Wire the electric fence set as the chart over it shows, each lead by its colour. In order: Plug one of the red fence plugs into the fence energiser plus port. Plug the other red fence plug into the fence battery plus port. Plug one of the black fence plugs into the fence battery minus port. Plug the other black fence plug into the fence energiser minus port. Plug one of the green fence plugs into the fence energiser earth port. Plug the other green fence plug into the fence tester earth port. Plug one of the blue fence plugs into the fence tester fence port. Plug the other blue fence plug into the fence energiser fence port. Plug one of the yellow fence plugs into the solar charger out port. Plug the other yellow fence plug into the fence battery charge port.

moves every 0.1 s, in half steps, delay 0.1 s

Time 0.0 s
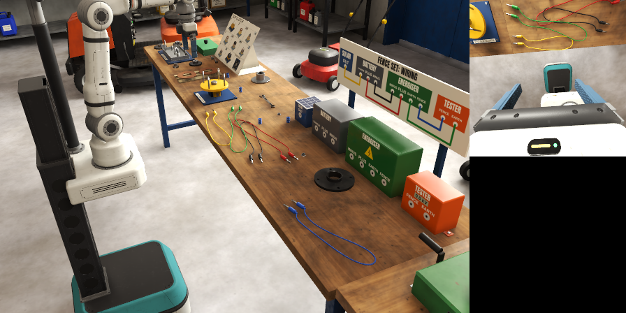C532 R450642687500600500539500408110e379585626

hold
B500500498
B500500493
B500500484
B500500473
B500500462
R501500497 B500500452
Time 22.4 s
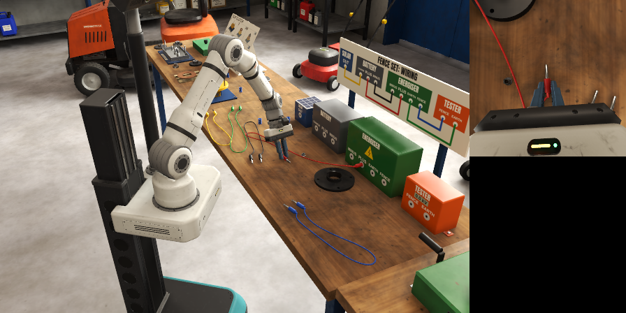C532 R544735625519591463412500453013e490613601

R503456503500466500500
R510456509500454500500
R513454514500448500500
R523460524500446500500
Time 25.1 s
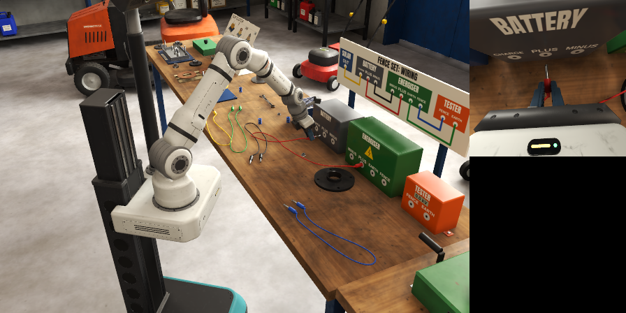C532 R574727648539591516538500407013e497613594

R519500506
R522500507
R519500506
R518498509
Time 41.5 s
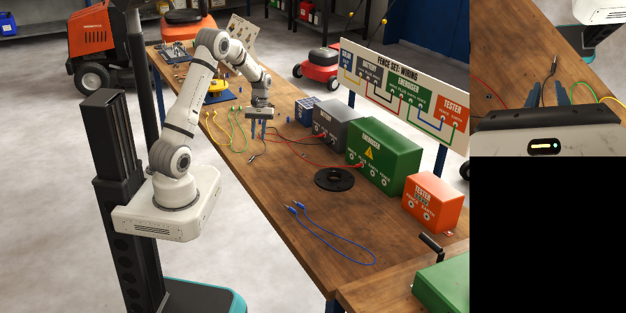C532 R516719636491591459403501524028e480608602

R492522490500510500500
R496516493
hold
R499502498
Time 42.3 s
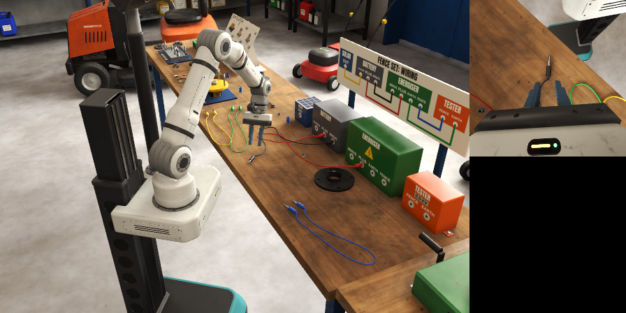C532 R514724634487591460406501533028e481609602

R488534472501508502500
R487534475500506500500
R488534479500506500500
R492530484
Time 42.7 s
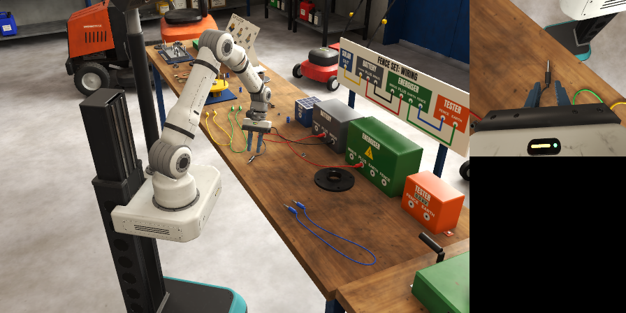C532 R512730629484591461407500537028e482609602

R496524489
R497518492
hold
hold
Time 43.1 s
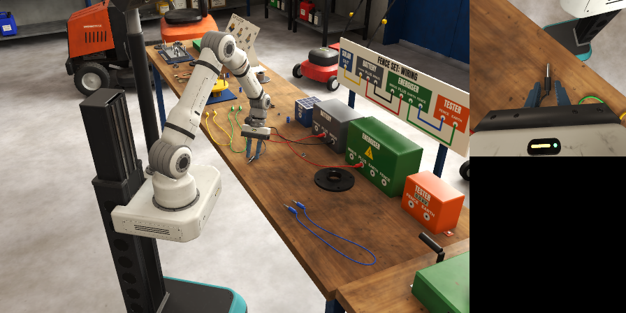C532 R511736627484591461408500539028e484611603

R500500500
R500500500500500500472
hold
hold
hold
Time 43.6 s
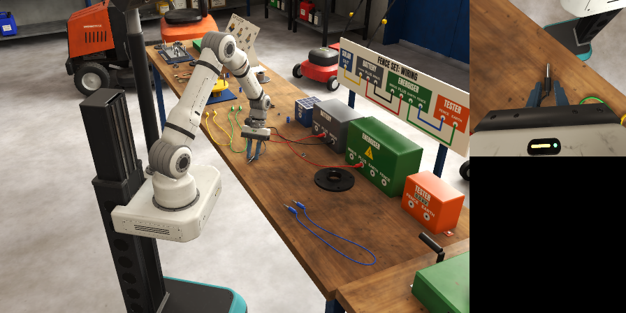C532 R511736627484591461408500539020e484611603

hold
hold
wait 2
R500478500500496500500
R502458499500488500500
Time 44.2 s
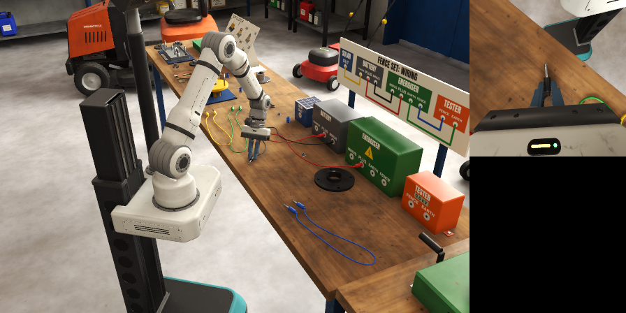C532 R511736627484591461408500539013e484611603

R507444496500476500500
R516446492500464500500
R533450485500454500500
R547458477500448500500
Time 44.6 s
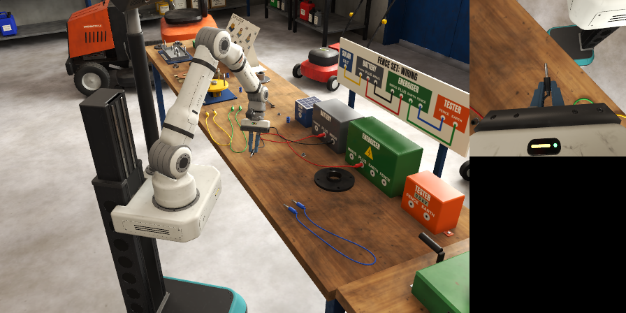C532 R512726626490591459403500524013e480606599

R560468473498444501500
R566480471498444501500
R568490470500444500500
R570496470500444500500
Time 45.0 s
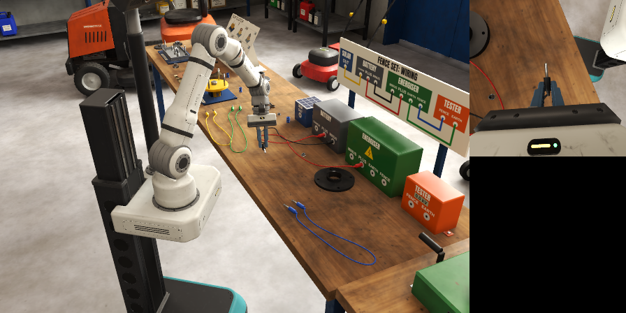C532 R524720621506591458401499485013e478602594

R570498470500442500500
R570500470499442498500
R567500468501444497500
R567500468502444499500
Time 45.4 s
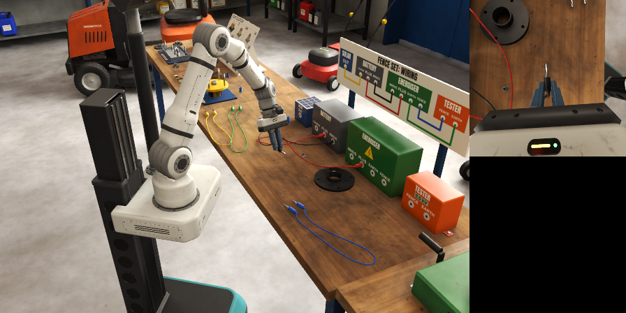C532 R538719614522591464415499447013e480600588

R570500470500444500500
R570500470500444500500
R568500470500444500500
R568500470499444498500
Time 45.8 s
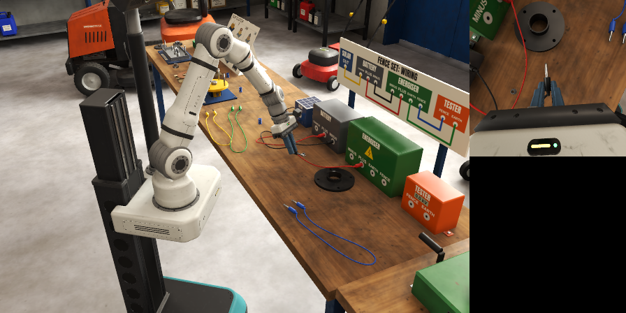C532 R553719608534591475443499418013e483599582

R568502470499444498500
R569502472500444500500
R569504474500444500500
R570506476502444499500
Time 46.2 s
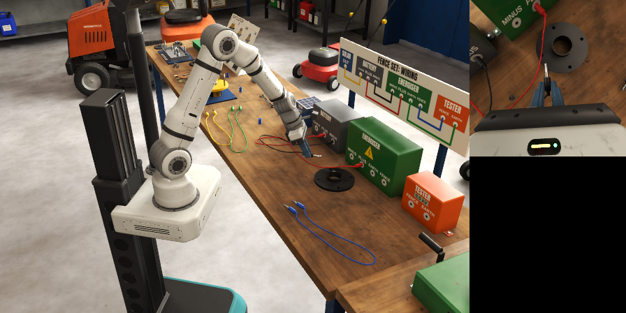C532 R567720602541591490480499402013e488599576

R566510484502448499500
R560514490500452500500
R553518501499458498500
R548522509499464498500
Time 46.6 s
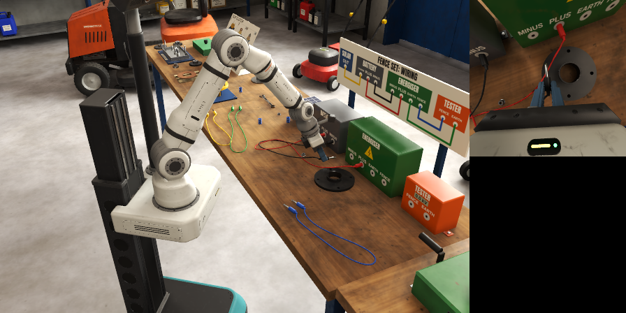C532 R580722598541591507516500401013e496602571

R543520515499472498500
R542516517500482500500
R532510514500490500500
R523504511
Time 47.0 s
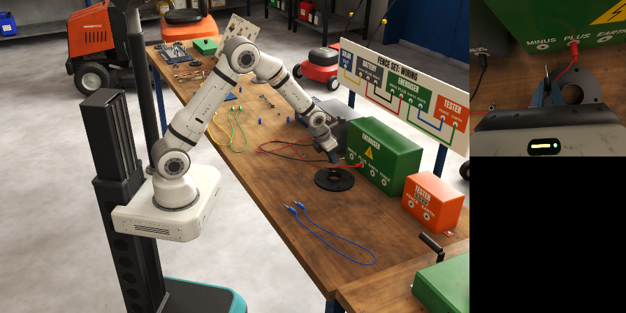C532 R590726601540591515536499407013e504608570

R513500506
hold
hold
hold
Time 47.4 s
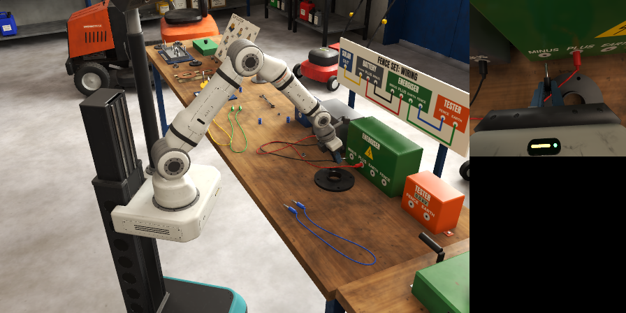C532 R593727602539591515537499407013e506610571

R506498504
R513498508
R518500509
R520500508
R520498508
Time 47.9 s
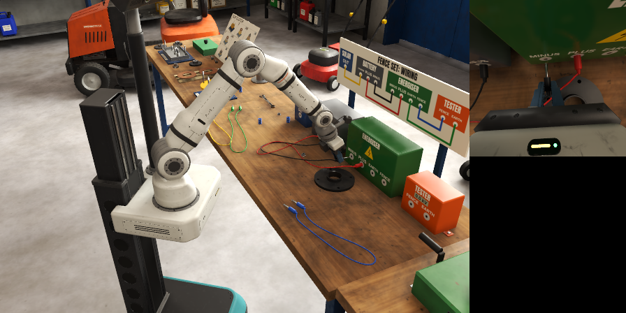C532 R595727603539591515537499407013e507611572

R518500509
R520500508
R524500509
R529500511
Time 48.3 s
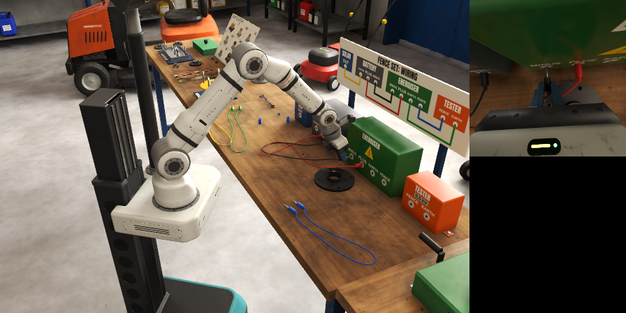C532 R599727605539591515537499407013e509614573

R532500512
R532500512
R534500514
R524500509
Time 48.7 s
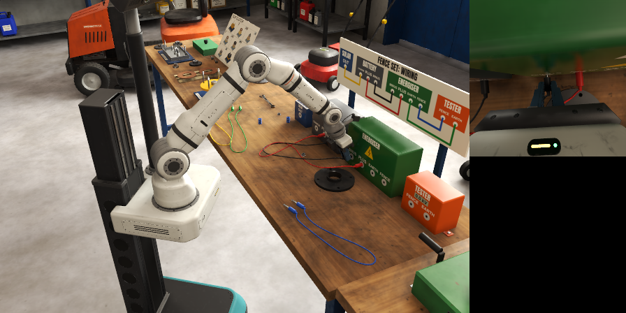C532 R603727607538591515538499407013e512617574

hold
hold
R508500504
R497500499
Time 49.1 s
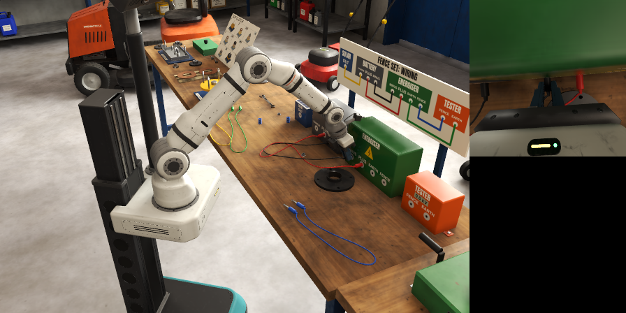C532 R604727607537592514538499407013e513617574

R495500498502500495500
hold
hold
R495498498500500500510
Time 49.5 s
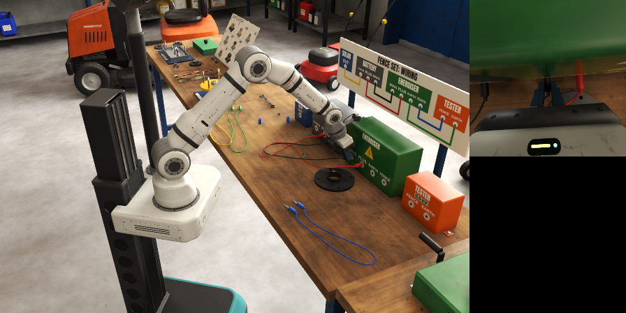C532 R604727607539591516538500407013e512616574

R495498498500500500508
hold
hold
R500498500500500500507
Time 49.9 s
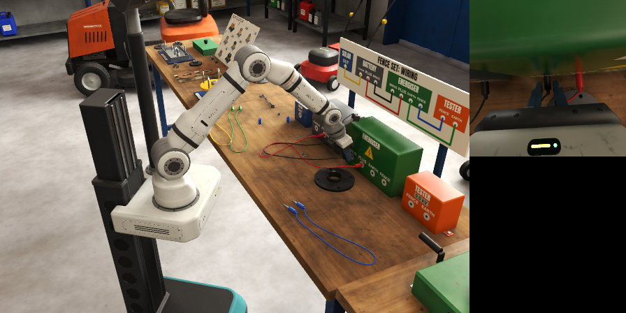C532 R603726606539591516538500407021e511616573

R492482496
R480462496500498500500
R458446500500494500500
R436444509500490500500
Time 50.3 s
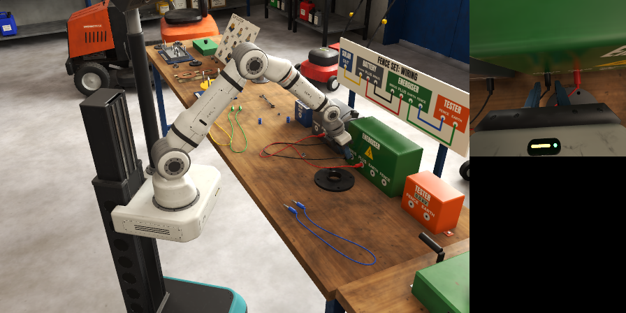C532 R601722606539591516539500408028e509613573

R410452522500484500500
R393462534500478500500
R386476550501476502500
R388484562501476502500
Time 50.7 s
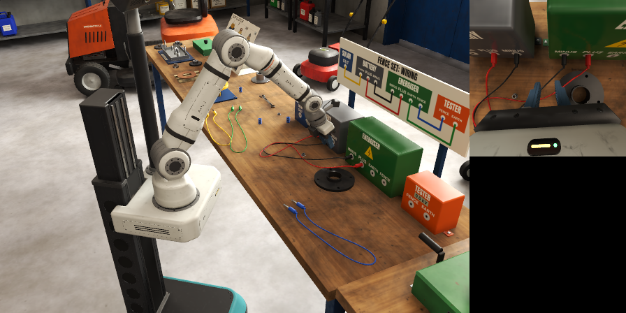C532 R582712611538590521550499413028e495602571

R394492574499474503500
R400496585500474500500
R410500596500474500500
R417502604501474502500
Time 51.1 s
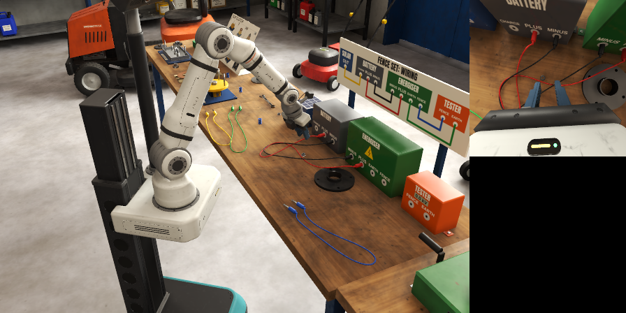C532 R560711627533590527564499423028e483596574

R425504608501474502500
R428506609501474502500
R428506611500474500500
R428506611500474500500
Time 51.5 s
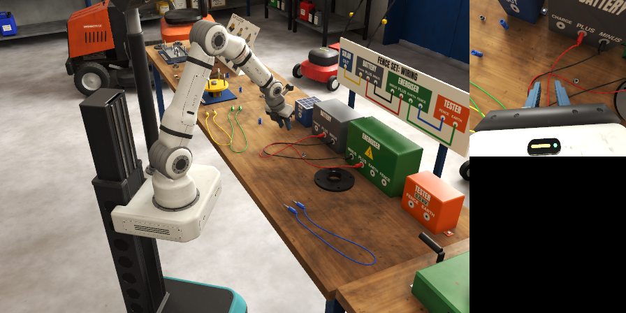C532 R545712649527591532577500436028e478597582

R426506612501474502500
R428506611501474502500
R428506611502474499500
R428506609502474499500
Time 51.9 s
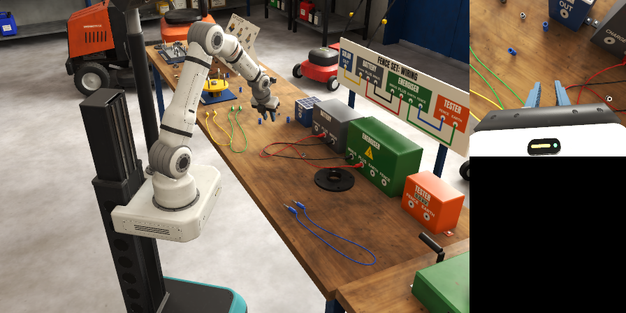C532 R530713672521591536587499451028e475600592

R428506609501474502500
R430506611501474502500
R428506611502474499500
R428504609502476499500
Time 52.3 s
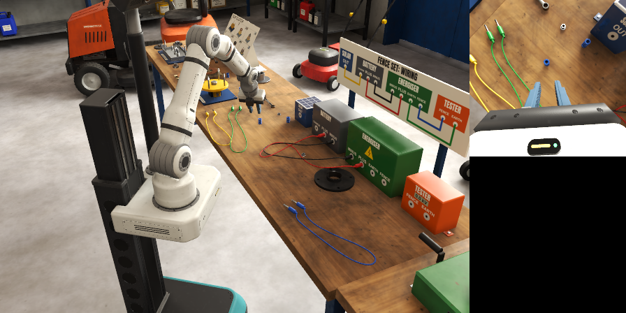C532 R515714694514591539595500468028e472605603

R429504609501476502500
R431506608501474502500
R435510601502476499500
R441512592502478499500
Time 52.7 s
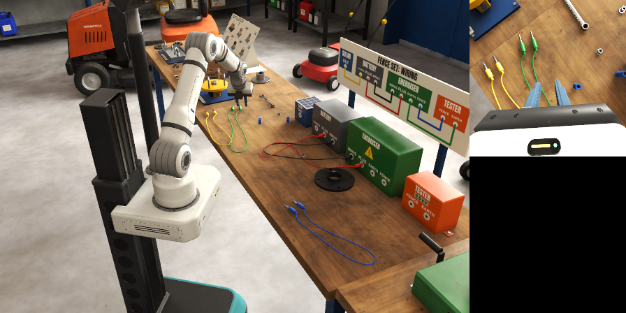C532 R500715717506591541599500486028e468614616

R451516580501482502500
R463520570501484502500
R474526553502488499500
R484528539502492499500
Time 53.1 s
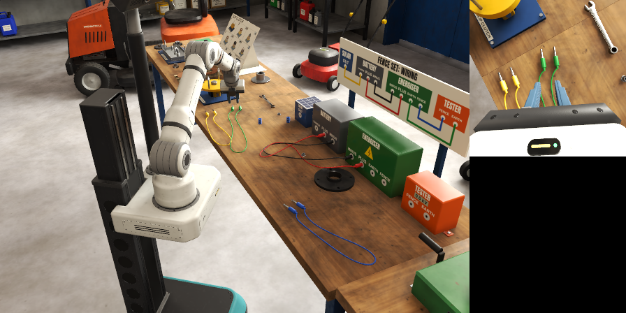C532 R491719733501591542600500498028e466625627

R494526525
R499520515
R500510506
hold
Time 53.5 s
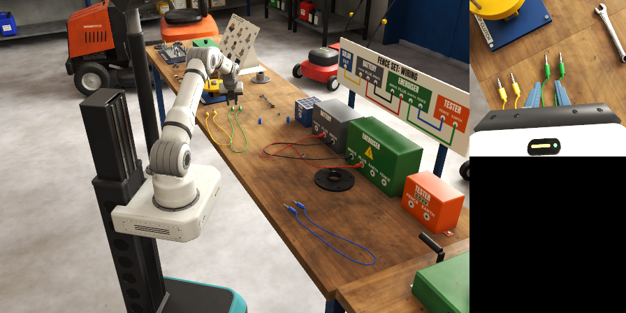C532 R489724737500591542600500501028e466632631

hold
hold
R501512510500498500500
R500526523
R500536532500496500500
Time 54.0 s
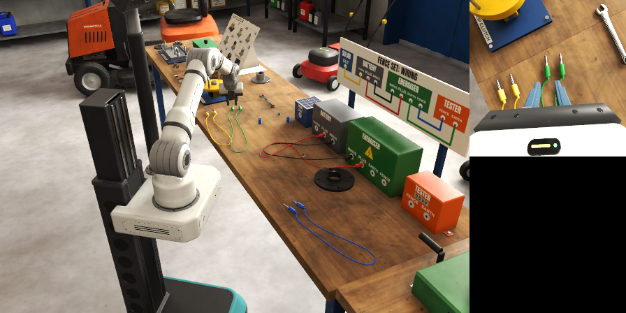C532 R489726739500591542600500501028e466633632

R501536534
R501534527
R498532520
R498524511
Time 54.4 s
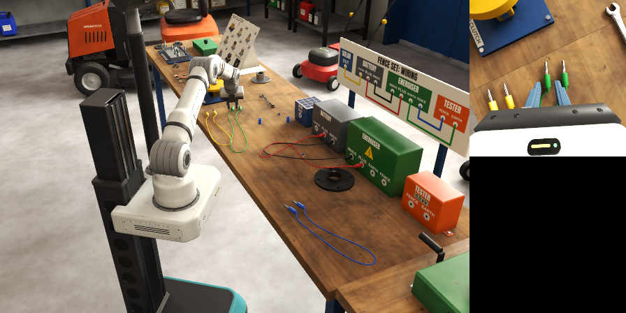C532 R489733745499591542600500503028e467643637

R500516506
R501510504
R501504502500498500500
hold
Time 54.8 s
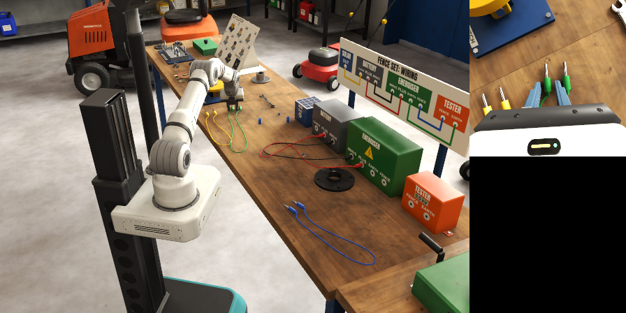C532 R489736746499591542600500503028e467647639

R500502500500500500472
hold
hold
hold
hold
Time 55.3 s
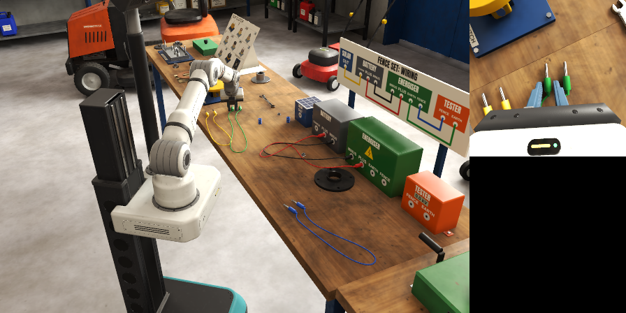C532 R489736746499591542600500503018e467647639

hold
hold
hold
R502480499
R503456497500504500500
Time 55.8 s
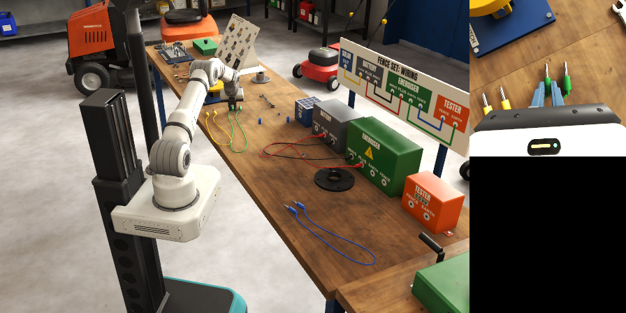C532 R489736746499591542600500503012e467647639

R509430484500508500500
R519422462500512500500
R538428432500516500500
R552444404500518500500
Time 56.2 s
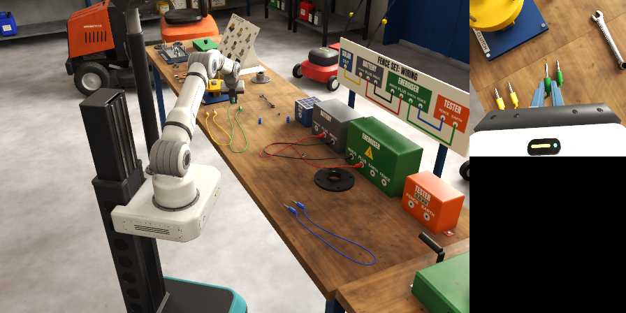C532 R492722741502590543600500497012e466638635

R559464389498520501500
R562478384498520501500
R563486381498520501500
R563486381500520500500
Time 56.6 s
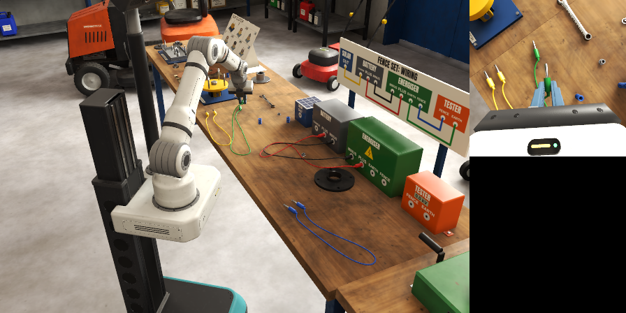C532 R504715719507590542599500483012e469619620

R563484381500520500500
R563486383498522501500
R563486383498522501500
R563486381497520499500
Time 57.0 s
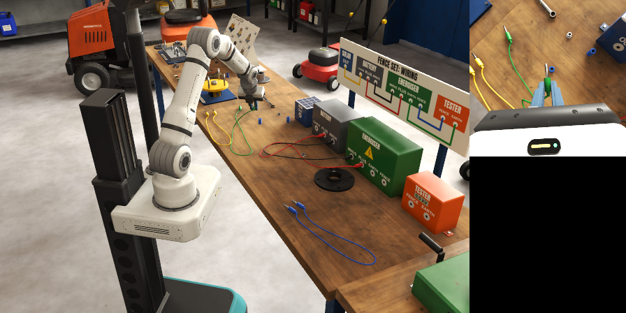C532 R517712694513590541595501468012e472607606

R563486381497520499500
R563486381498520501500
R563486383500522500500
R565486382500522500500
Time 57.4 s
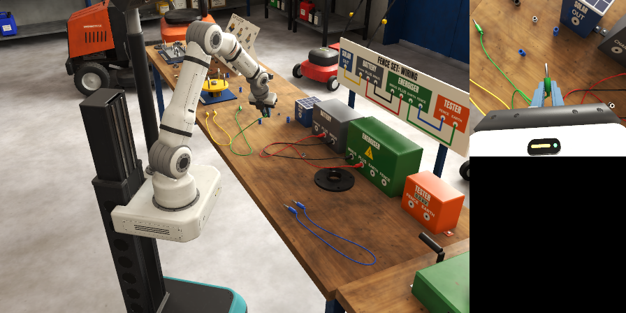C532 R530709670519590538589501455012e474599592

R563486383498522501500
R565486382497520499500
R565486382499520498500
R565486381500520500500
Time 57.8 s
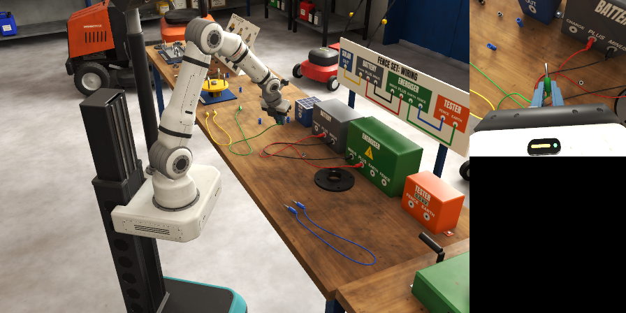C532 R543707646524590535582500442012e475595580

R563486381498522501500
R563484383498522501500
R563488383497522499500
R567490382499520498500
